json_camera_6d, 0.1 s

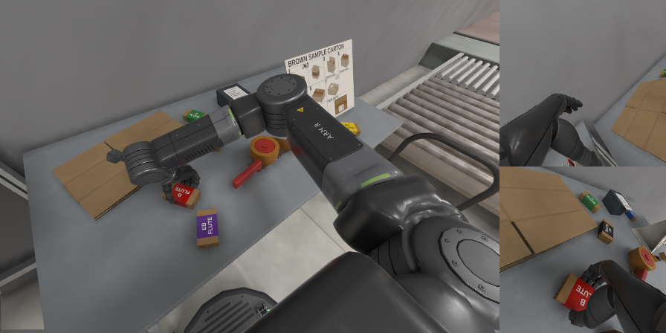R -219 76 605, -11 76 64, 28 -60 75, 54, tips 15 11 125, 21 80 126, 4 80 125, -12 80 122, -28 74 109. L -514 16 290, -23 19 96, 30 95 -11, 96, tips 15 12 123, 21 -106 124, 4 -106 125, -13 -107 122, -28 -104 102. Base. Head -32 46. Camera 557, 5 -63 -77
{"right": {"position": [-0.219, 0.076, 0.605], "rotation": [-0.955, -0.260, 0.146, 0.278, -0.598, 0.752], "gripper": 0.054, "thumb": [0.015, 0.011, 0.125], "index": [0.021, 0.080, 0.126], "middle": [0.004, 0.080, 0.125], "ring": [-0.012, 0.080, 0.122], "little": [-0.028, 0.074, 0.109]}, "left": {"position": [-0.514, 0.016, 0.290], "rotation": [0.926, -0.260, 0.272, 0.299, 0.948, -0.113], "gripper": 0.096, "thumb": [0.015, 0.012, 0.123], "index": [0.021, -0.106, 0.124], "middle": [0.004, -0.106, 0.125], "ring": [-0.013, -0.107, 0.122], "little": [-0.028, -0.104, 0.102]}, "base": [0.000, 0.000, 0.000], "head": [-0.560, 0.803]}

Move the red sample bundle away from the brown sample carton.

{"right": {"position": [-0.219, 0.081, 0.612], "rotation": [-0.954, -0.260, 0.147, 0.279, -0.598, 0.752], "gripper": 0.038, "thumb": [0.015, 0.018, 0.125], "index": [0.021, 0.073, 0.126], "middle": [0.004, 0.074, 0.125], "ring": [-0.012, 0.072, 0.122], "little": [-0.028, 0.075, 0.109]}, "left": {"position": [-0.514, 0.016, 0.290], "rotation": [0.926, -0.260, 0.272, 0.299, 0.948, -0.112], "gripper": 0.096, "thumb": [0.015, 0.012, 0.123], "index": [0.021, -0.106, 0.124], "middle": [0.004, -0.106, 0.125], "ring": [-0.013, -0.107, 0.122], "little": [-0.028, -0.104, 0.102]}, "base": [0.000, 0.000, 0.000], "head": [-0.558, 0.803]}
